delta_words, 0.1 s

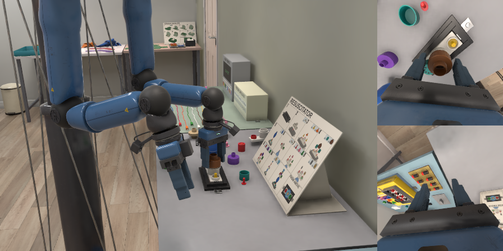R -20 445 815, 29 94 -19, 14 15 98, 52. L 70 553 1209, 0 100 0, -78 0 -62, 62. Base. Camera 623, -1 33 94, 100 3 0

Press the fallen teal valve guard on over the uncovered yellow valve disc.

R right 0 tipaway 0 L right 0 close 40 B500500500
